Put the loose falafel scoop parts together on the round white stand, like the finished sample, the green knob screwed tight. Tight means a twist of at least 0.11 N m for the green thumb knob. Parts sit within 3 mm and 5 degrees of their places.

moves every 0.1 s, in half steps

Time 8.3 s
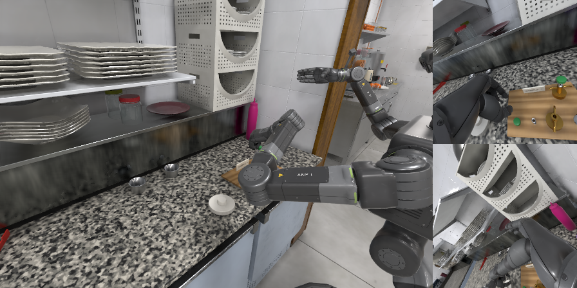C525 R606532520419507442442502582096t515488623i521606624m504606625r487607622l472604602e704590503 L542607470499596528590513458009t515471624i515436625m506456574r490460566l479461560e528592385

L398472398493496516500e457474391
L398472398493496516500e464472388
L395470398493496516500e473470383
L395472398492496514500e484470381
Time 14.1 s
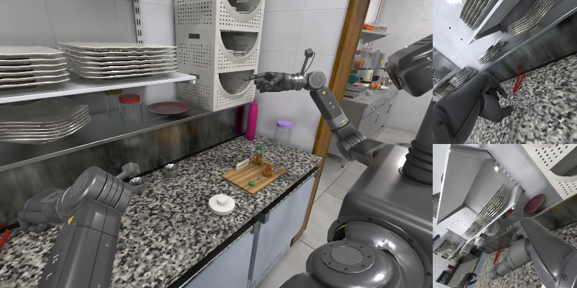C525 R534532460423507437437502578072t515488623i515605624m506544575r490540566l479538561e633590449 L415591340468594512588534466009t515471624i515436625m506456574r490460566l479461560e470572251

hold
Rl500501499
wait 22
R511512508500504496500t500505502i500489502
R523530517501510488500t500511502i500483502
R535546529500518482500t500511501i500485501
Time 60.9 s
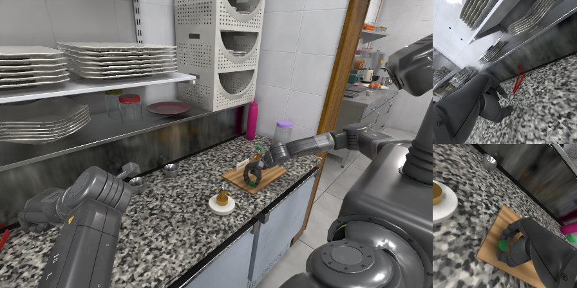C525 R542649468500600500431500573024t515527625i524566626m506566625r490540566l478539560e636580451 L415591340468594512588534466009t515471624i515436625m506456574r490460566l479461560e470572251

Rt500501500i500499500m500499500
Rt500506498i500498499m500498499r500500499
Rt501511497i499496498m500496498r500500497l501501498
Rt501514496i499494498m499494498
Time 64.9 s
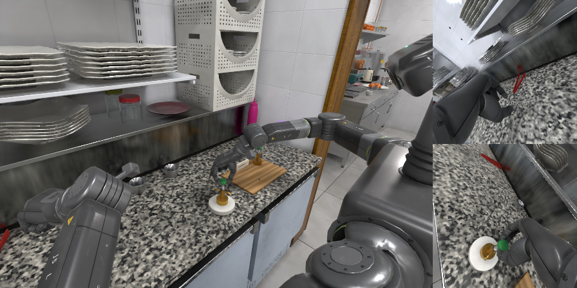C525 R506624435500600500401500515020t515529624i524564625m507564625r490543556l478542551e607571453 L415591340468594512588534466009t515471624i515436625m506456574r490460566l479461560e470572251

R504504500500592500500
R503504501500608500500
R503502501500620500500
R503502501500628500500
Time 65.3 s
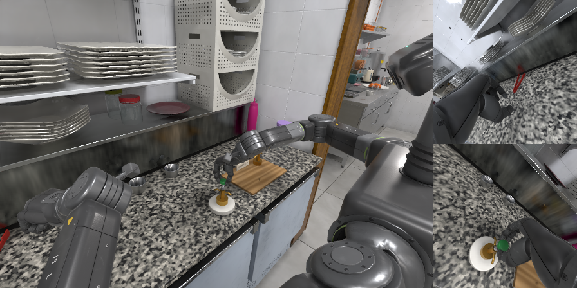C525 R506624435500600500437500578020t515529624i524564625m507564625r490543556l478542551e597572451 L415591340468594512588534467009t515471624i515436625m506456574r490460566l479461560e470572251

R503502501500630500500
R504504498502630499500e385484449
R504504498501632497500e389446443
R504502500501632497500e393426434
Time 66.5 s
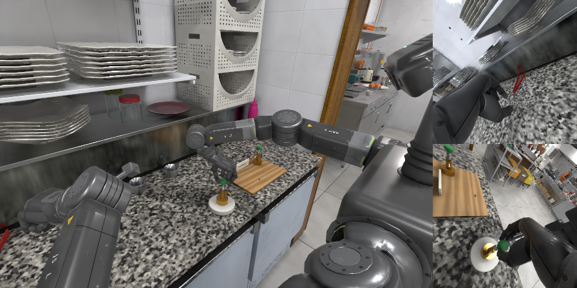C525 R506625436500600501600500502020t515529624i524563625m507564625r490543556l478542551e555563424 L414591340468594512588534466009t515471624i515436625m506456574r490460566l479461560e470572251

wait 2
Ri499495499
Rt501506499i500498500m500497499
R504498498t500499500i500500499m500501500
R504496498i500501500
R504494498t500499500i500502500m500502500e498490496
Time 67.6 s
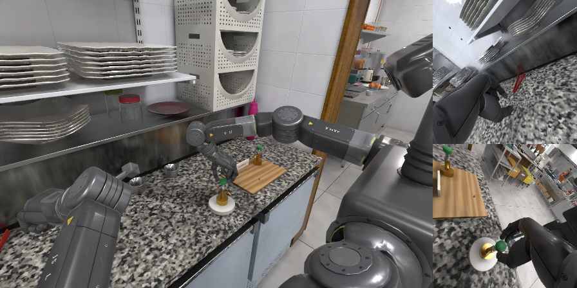C525 R506621435500600500600500501030t515524625i524568625m507569625r490543556l478542552e555559423 L414591340468594512588534466009t515471624i515436625m506456574r490460566l479461560e470572251

R504484503t500498500i500503500r500498504l501497504
Rr500497504l501498504
Rr500498504l500500503
hold
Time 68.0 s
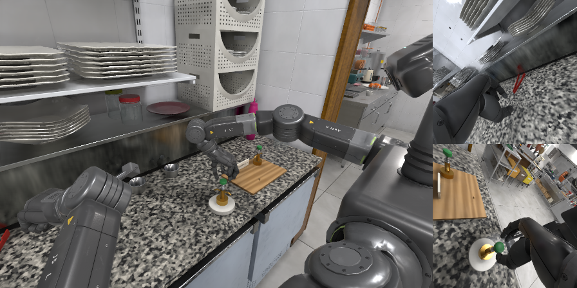C525 R506620436500600500600500501035t515522624i524571625m507571625r490539562l479539557e555558423 L414591340468594512588534466009t515471624i515436625m506456574r490460566l479461560e470572251

R504498498l500500502
Rr500501502
hold
R503498501500472500500t500506500i500496500m500495500
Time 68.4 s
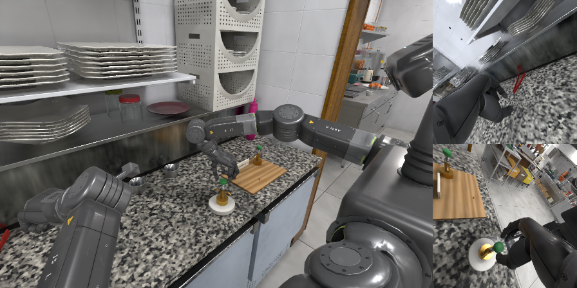C525 R506620435500600500600500501035t515522624i524571625m507571625r490540565l478539559e555558423 L414591340468594512588534466009t515471624i515436625m506456574r490460566l479461560e470572251

R502494499500426500500e519486519
R502492499500388500500t500505500i500496500m500495500
R502494499500374500500t500505500i500496500m500495500
R503498501502370499500i500496500
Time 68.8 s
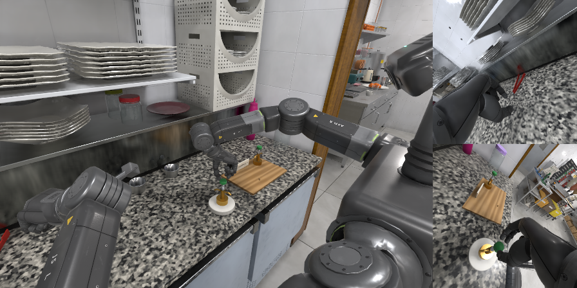C525 R506619435500600500579500561023t515528625i524566625m507565625r490540566l478539559e561553429 L414591340468594512588534466009t515471624i515436625m506456574r490460566l479461560e470572251

R504498500502370499500t501508498i499497499m500497499
R504498498500370500500t500501500i500499500m500499500
R504500498500370500500t500505498i500498499m500497499
R504502498500370500500t501511497i499494499m499494498r500500497l501500498
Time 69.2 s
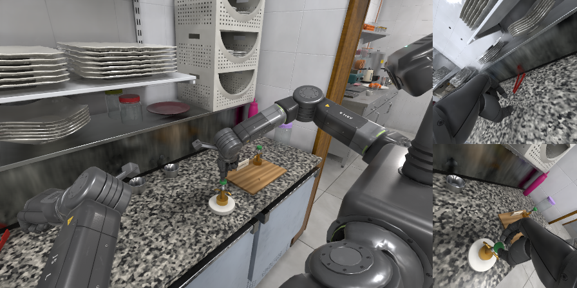C525 R506619435500600501502499600014t515533624i524563625m507562625r490540566l478539559e575545438 L414591340468594512588534466009t515471624i515436625m506456574r490460566l479461560e470572251

R504500498499370498500t500499500i500501500m500501500r500500501l500500501
R504500500499372498500t500494502i500502501m500503501r500500501
R504500500500376500500m500504502e596502538
R504500500498388501500
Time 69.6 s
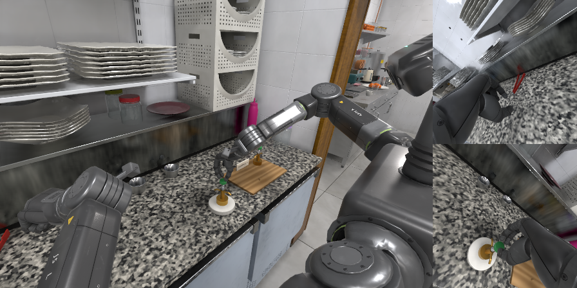C525 R506620435501600501424500565016t515532624i523563625m506562625r490540566l478539560e594544447 L415591340468594512588534466009t515471624i515436625m506456574r490460566l479461560e470572251

R503498501498406501500
R501498502498422501500
R501500502498430501500
R500504504499448503500
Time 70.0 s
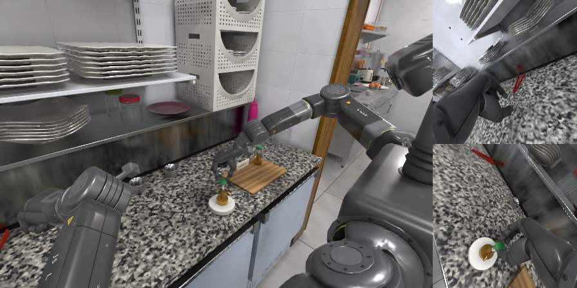C525 R506620435501600501401501512017t515531624i523563625m506563625r490540566l478539560e603546450 L414591340468594512588534466009t515471624i515436625m506456574r490460566l479461560e470572251

R502512504499474503500
R504514503498508501500e502514504
R504508500500542500500e497518504
R504504500500562500500e489514501
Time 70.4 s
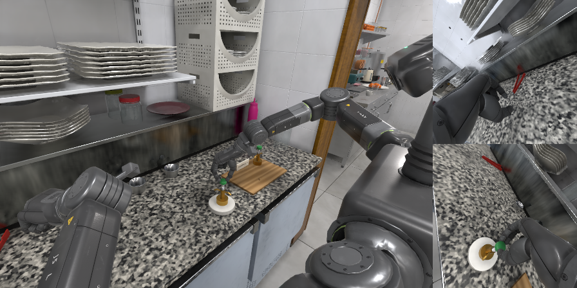C525 R506622435500600500401500512017t515531624i523563625m506563626r490540566l478539560e603549451 L415591340468594512588534466009t515471624i515436625m506456574r490460566l479461560e470572251

R503504501500574500500t500499500
R503504501500588500500
R502504499500606500500
R502504499501620502500
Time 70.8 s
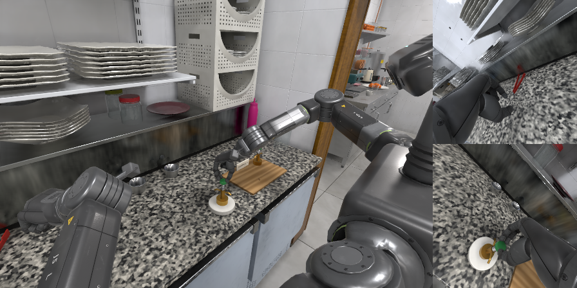C525 R506622435500600500424500565017t514531624i523563625m506564626r490540566l478539560e596550449 L415591340468594512588534466009t515471624i515436625m506456574r490460566l479461560e470572251

R502502499501628502500i500499500
R503502501500632500500m500499499
R503502501502634499500
R502502499502632499500
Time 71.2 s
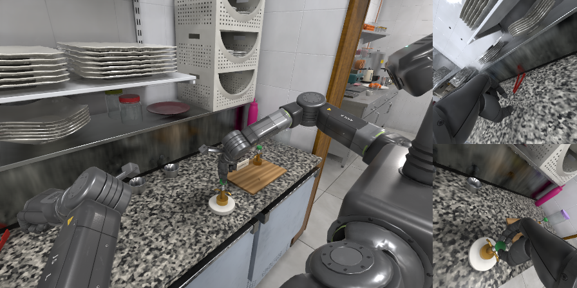C525 R506622435499600499500501600017t514531624i524563625m506563625r490540566l478539560e577552441 L414591340468594512588534467009t515471624i515436625m506456574r490460566l479461560e470572251

R504502498502632499500t502499501m501499500e408518437
R504502498502632499500e417504433
R502502499502632499500e430510435
R502500499500632500500
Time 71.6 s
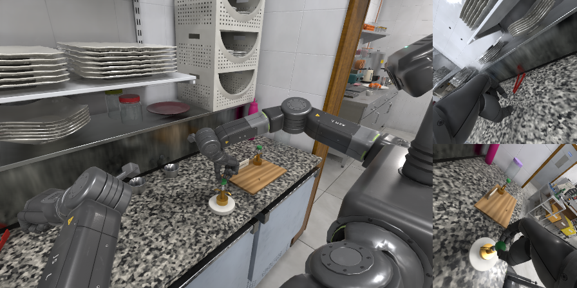C525 R506622435499600500579500562018t515530625i524563625m507563625r490540566l478539560e561555429 L415591340468594512588534466009t515471624i515436625m506456574r490460566l479461560e470572251

R502500499500630500500e454542454
R504492500500596500500i501500500m499498500e469518467
R504480500502546499500t501501500e484492479
R504478500502514499500e494486489
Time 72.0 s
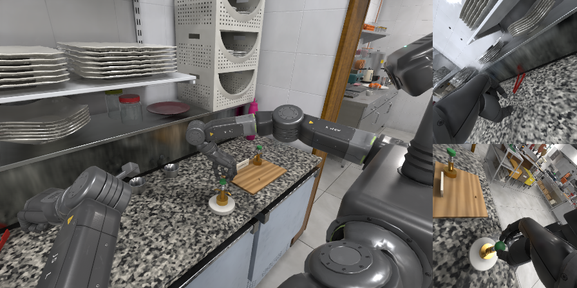C525 R506620435500600500600500502018t516530625i524563625m506562625r490540566l478539560e555558423 L414591341468594512588534466009t515471624i515436625m506456574r490460566l479461560e470572251

R504486498i499500500e496492493
Rt499501499i499500500m500501500
hold
hold
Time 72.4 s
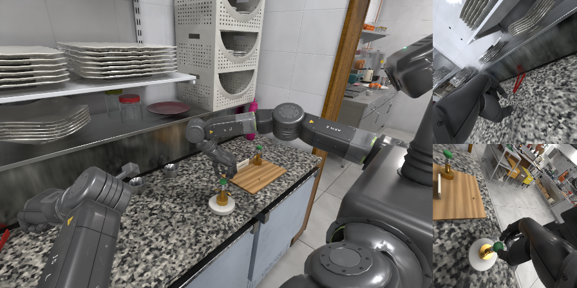C525 R506619435500600501600500501016t515531624i524563625m506563625r490540566l478539560e555557422 L414591340468594512588534466009t515471624i515436625m506456574r490460566l479461560e470572251

hold
hold
R504496500
hold
R504498500
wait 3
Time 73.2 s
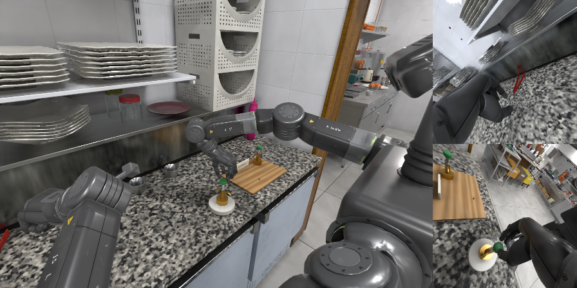C525 R506619435500600501600500501017t515531624i524563625m506563625r490540566l478539560e555557423 L414591340468594512588534466009t515471624i515436625m506456574r490460566l479461560e470572251

R504498500500450500500e513496516
R504500498500400500500
R502498499500372500500
R503498501500372500500
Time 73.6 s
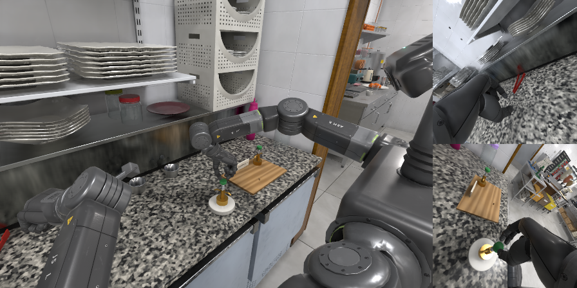C525 R506619435500600501585500553017t515531624i524563625m506563625r490540566l478539560e560552427 L414591340468594512588534466009t515471624i515436625m506456574r490460566l479461560e470572251

R504498500500372500500
R504500498500372500500e565468547
R504500498499370498500
R502500499499372498500
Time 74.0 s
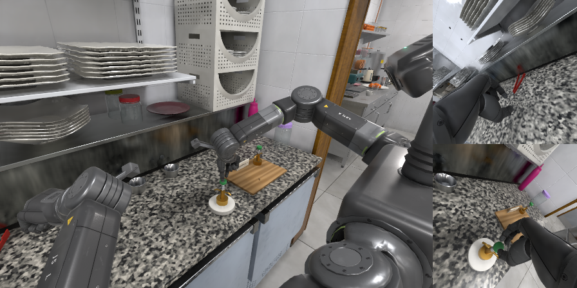C525 R506619435500600500513500599017t515531624i524563625m506563625r490540566l478539560e573545437 L414591340468594512588534466009t515471624i515436625m506456574r490460566l479461560e470572251

R504500498500370500500
R504500498500372500500
R504500500500374500500
R503500501500380500500e590508534
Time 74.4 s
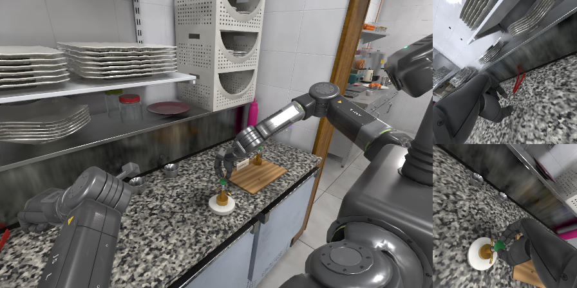C525 R506620435501600501431500573017t515531624i524563625m506563625r490540566l478539560e592544446 L415591340468594512588534466009t515471624i515436625m506456574r490460566l479461560e470572251

R503498501499398503500
R503498501498416501500
R501498502498426501500
R502502504498438501500
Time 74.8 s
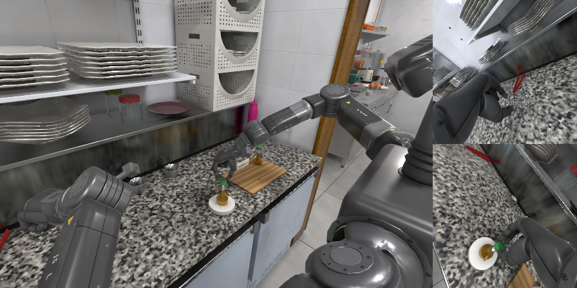C525 R507620435501600501402501517017t515531624i524563625m506563625r490540566l478539560e602546450 L414591340468594512588534466009t515471624i515436625m506456574r490460566l479461560e470572251

R502508504499462503500
R504514503498490501500
R504512500500526500500e497518504
R504506500500554500500e495516503
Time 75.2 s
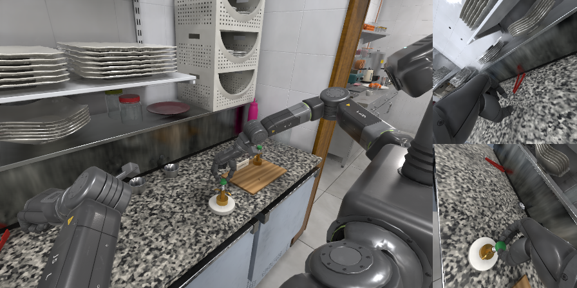C525 R506622435500600500400500507017t515531624i524563625m506564625r490540566l478539560e604549451 L414591340468594512588534466009t515471624i515436625m506456574r490460566l479461560e470572251

R503504501500568500500t500499501
R503504501500580500500t501499501
R503504501500598500500
R503504501500614500500
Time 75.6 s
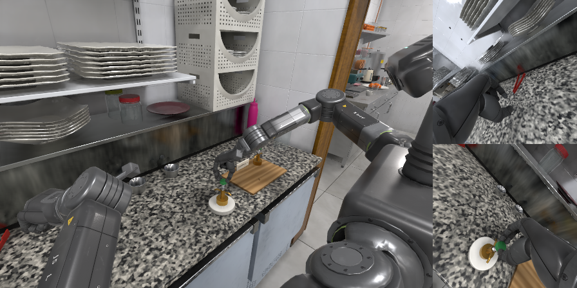C525 R506622435500600500418500557017t514531624i524563625m506564626r490540566l478539560e598550449 L415591340468594512588534467009t515471624i515436625m506456574r490460566l479461560e470572251

R503504501500624500500
R503504501500630500500t501498500m500498499
R503504501502634499500
R504502500502632499500
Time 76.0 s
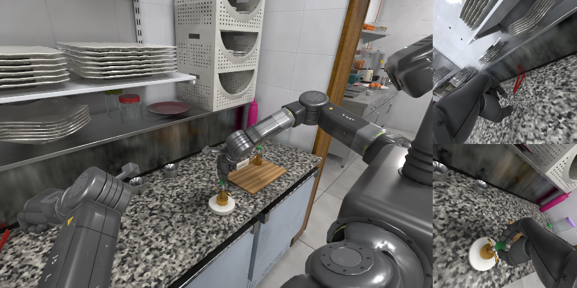C525 R506622435499600499490501600017t515531624i524563625m506563625r490540566l478539560e579551442 L414591340468594512588534467009t515471624i515436625m506456574r490460566l479461560e470572251

R504502498502632499500t501499501
R504504498502630499500e416516438
R504502498501632497500m500499500e421502431
R504500498502632499500t502500500e431512437
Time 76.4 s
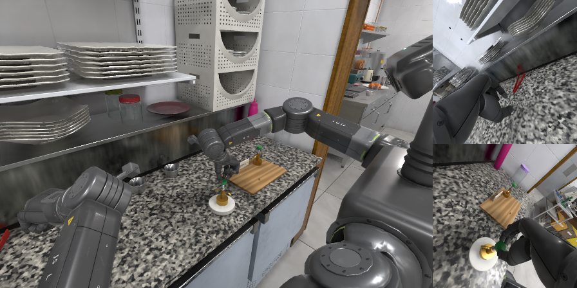C525 R506622435500600500571500570018t515530625i524563625m506563625r490540566l478539560e563554431 L415591340468594512588534466009t515471624i515436625m506456574r490460566l479461560e470572251

R502500499500632500500
R502498499500616500500e461534460
R504486500500572500500t501501500
R504478500500512500500m500499500
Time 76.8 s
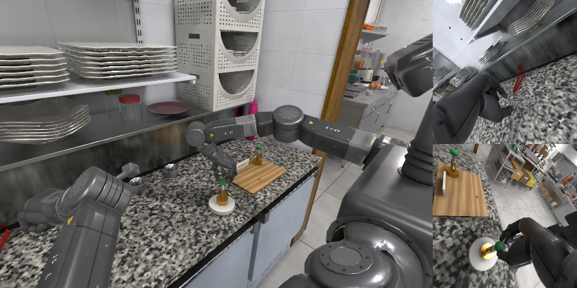C525 R506621435500600500600500503018t516530625i524563625m506563625r490540566l478539560e555559423 L414591340468594512588534466009t515471624i515436625m506456574r490460566l479461560e470572251

R504480500500446500500e511476512
R504490498500398500500t499501500e528462524
R504498498502376499500m500501500e539454531
R503498501502370499500
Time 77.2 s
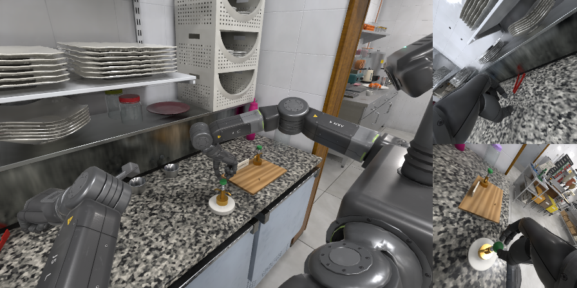C525 R506619435500600500583500556017t515531625i524563625m506562625r490540566l478539560e560552428 L414591340468594512588534466009t515471624i515436625m506456574r490460566l479461560e470572251

R503500501500370500500
R503498501500370500500e569470550
R504500500500372500500
R504500498500372500500
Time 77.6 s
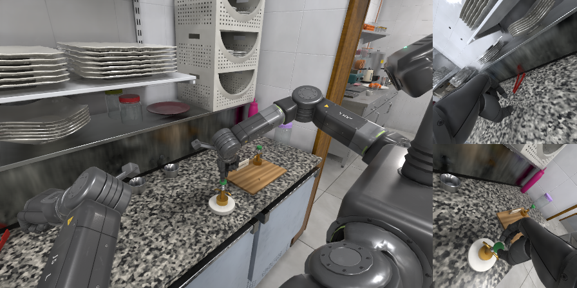C525 R506620435500600501508499600017t515531625i524563625m506563625r490540566l478539560e574545437 L414591340468594512588534466009t515471624i515436625m506456574r490460566l479461560e470572251

R504498498500372500500
R504500498500372500500
R504500498500376500500
R504500500500384500500e584508531
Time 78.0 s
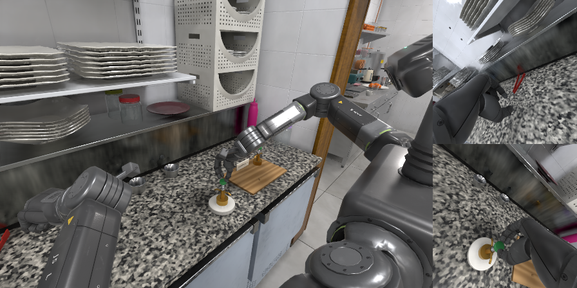C525 R506620435500600501429500570017t515531625i524563625m506563625r490540566l478539560e593544447 L415591340468594512588534466009t515471624i515436625m506456574r490460566l479461560e470572251

R504498503498400501500
R502498504498418501500
R501500502498428501500
R501504502498442501500
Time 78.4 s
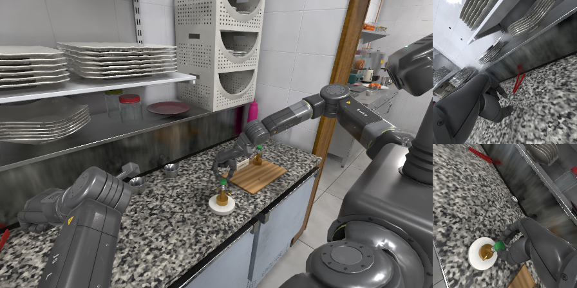C525 R507620435501600501401500515017t515531625i524563625m506563625r490540566l478539560e603546450 L414591340468594512588534466009t515471624i515436625m506456574r490460566l479461560e470572251

R502510504499466503500
R504514503498498501500
R504510500500532500500e497518504
R504504500500556500500e489518501
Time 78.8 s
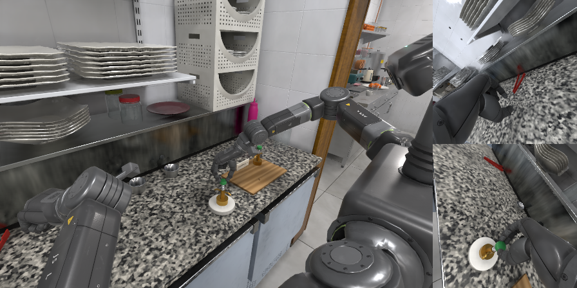C525 R506622435500600500400500509017t515531625i524563625m506564625r490540566l478539560e604549451 L414591340468594512588534466009t515471624i515436625m506456574r490460566l479461560e470572251

R503504501500570500500t500499500
R503504501500584500500t501499500
R503504501500602500500m500498500
R503504501500616500500
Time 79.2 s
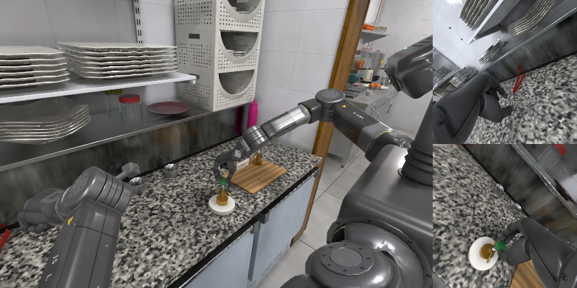C525 R506622435500600500420500561017t514531624i524563625m506564625r490540566l478539560e597550449 L415591340468594512588534467009t515471624i515436625m506456574r490460566l479461560e470572251

R503502501500624500500
R503502501502632499500t501499500
R502502499502632499500
R504502498502634499500t501500500
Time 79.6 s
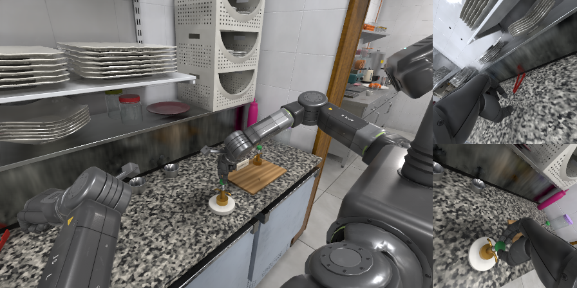C525 R506622435499600500494500600018t515530624i524563625m506563625r490540566l478539560e578551441 L414591340468594512588534467009t515471624i515436625m506456574r490460566l479461560e470572251

R504502498502632499500e411528443
R504502498502632499500e416510435
R504502498502632499500e425510435
R502502499500632500500e438522442
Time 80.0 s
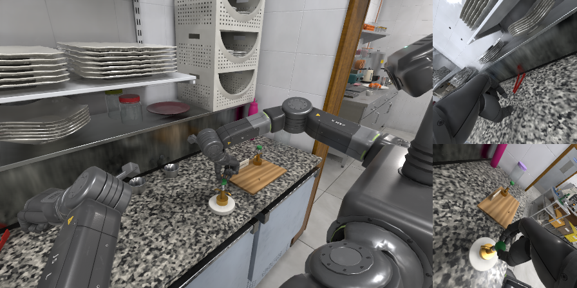C525 R506622435499600500574500567018t515530624i524563625m506563625r490540566l478539560e562554430 L414591340468594512588534466009t515471624i515436625m506456574r490460566l479461560e470572251

R502502499500632500500
R502496499500610500500t502501500e462530461
R504484498500562500500m500498499
R504476500e493484490
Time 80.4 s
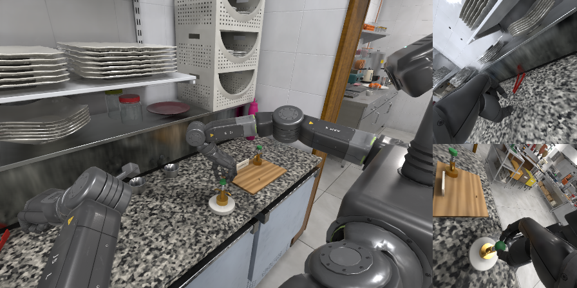C525 R506621435500600500600500503018t516530624i524563625m506563625r490540566l478539560e555559423 L414591340468594512588534466009t515471624i515436625m506456574r490460566l479461560e470572251

Rt500501500e495482494
Rt499500500m500501500
R504498498
Rt499500500
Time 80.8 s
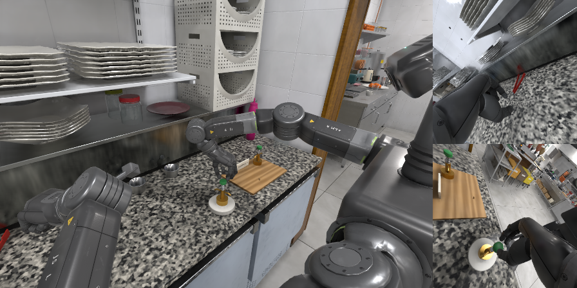C525 R506619435500600500600500502017t516531624i524563625m506562625r490540566l478539560e555557423 L415591340468594512588534466009t515471624i515436625m506456574r490460566l479461560e470572251

R503498501500496500500
R504498500500456500500e509498513
R503498501500408500500
R503498501500378500500
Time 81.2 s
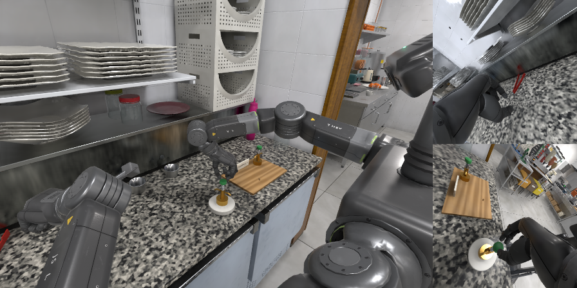C525 R506619435500600500595500530017t515531624i524563625m506563625r490540566l478539560e558555425 L414591340468594512588534466009t515471624i515436625m506456574r490460566l479461560e470572251

R503498501502372499500
R504500500502372499500
R504500498500370500500e567472551
R504500498500372500500
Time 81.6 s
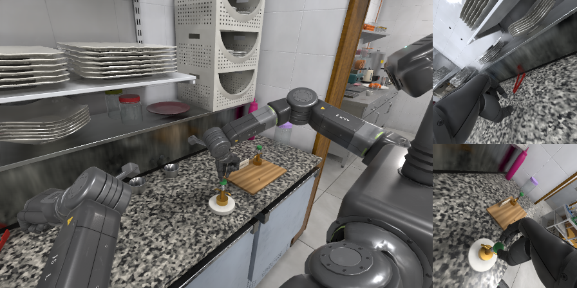C525 R506620435500600501536500593017t515531624i524563625m506563625r490540566l478539560e569546434 L414591340468594512588534466009t515471624i515436625m506456574r490460566l479461560e470572251

R502500499500372500500
R503500501500372500500
R504500500499370498500
R504498498500376500500
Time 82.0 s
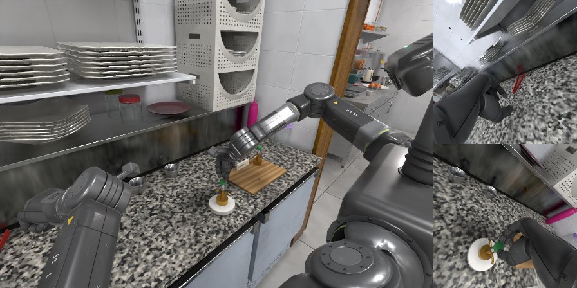C525 R506620435500600500451500587017t515531624i524563625m506563625r490540566l478539560e587544444 L415591340468594512588534466009t515471624i515436625m506456574r490460566l479461560e470572251

R504500498500380500500e590506534
R503500501498396501500
R504500503498412501500
R502498504498426501500
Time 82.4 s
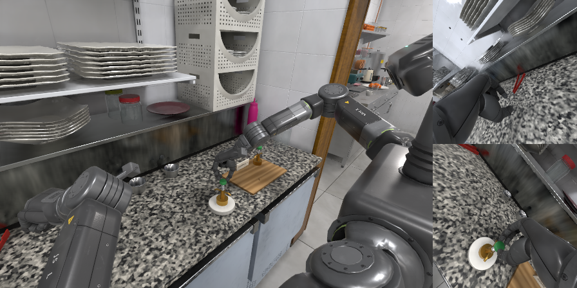C525 R506620435501600501405500530017t515531624i524563625m506563625r490540566l478539560e601545449 L415591340468594512588534466009t515471624i515436625m506456574r490460566l479461560e470572251

R501500502498436501500
R502508504499458503500
R504514503499486503500
R505512502500524500500e499514503
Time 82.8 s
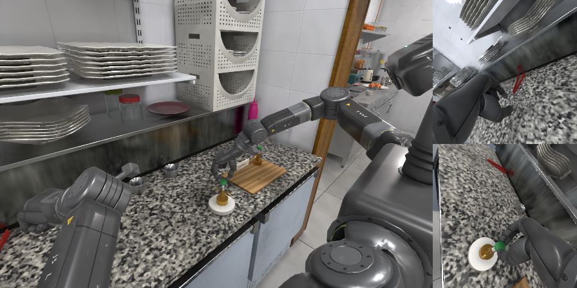C525 R506621435499600501400499501017t515531624i524563625m506563625r490540566l478539560e604548451 L414591340468594512588534466009t515471624i515436625m506456574r490460566l479461560e470572251

R504506500499552498500e492516502
R503504501500568500500
R503502501500578500500m500499500
R503504501500596500500
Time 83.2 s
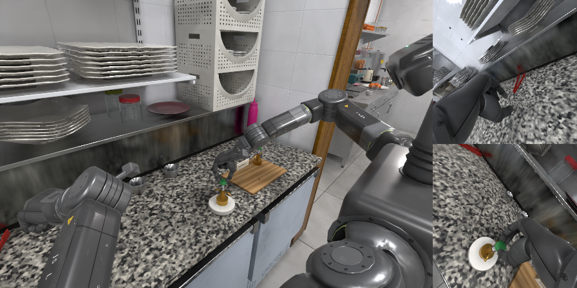C525 R506622435500600500409500540017t514531624i524563625m506564625r490540566l478539560e601550450 L415591340468594512588534466009t515471624i515436625m506456574r490460566l479461560e470572251

R502504499500612500500
R502504499501624502500t501499500
R503502501503628501500m500498500
R503502501502630499500
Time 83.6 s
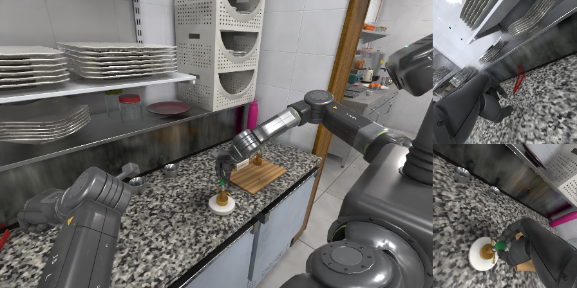C525 R506622435499600500466500594018t514530624i524563625m506563625r490540566l478539560e584551445 L414591340468594512588534467009t515471624i515436625m506456574r490460566l479461560e470572251

R502502499502632499500
R504502498500632500500e407526443
R504502498500632500500e416514438
R504502498499632498500m499499500e423506434
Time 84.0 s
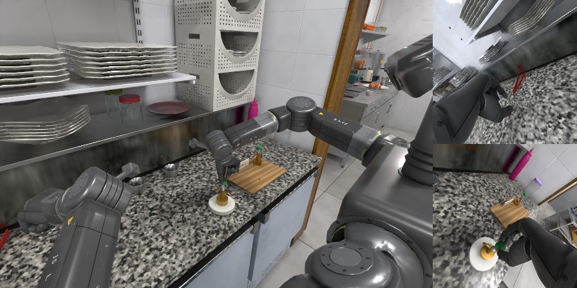C525 R506622435499600500552501585018t514530624i524563625m507563625r490540566l478539560e567554434 L414591340468594512588534467009t515471624i515436625m506456574r490460566l479461560e470572251

R502500499502632499500
R502502499502632499500t502501501
R504500498500620500500m500499500e458534459
R504488500500576500500
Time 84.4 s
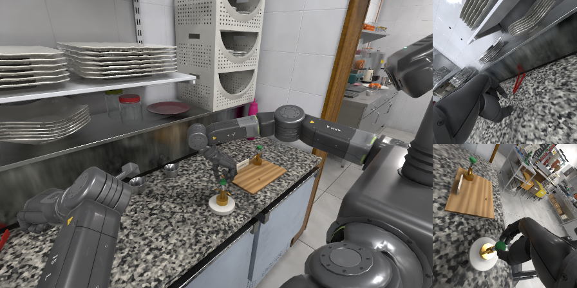C525 R506622435500600500599500515018t515530625i524563625m506563626r490540566l478539560e556560424 L414591340468594512588534467009t515471624i515436625m506456574r490460566l479461560e470572251

R504478500500522500500t501501500
R504480500500454500500
R502488499500402500500t499500499m501500499
R504496500502376499500
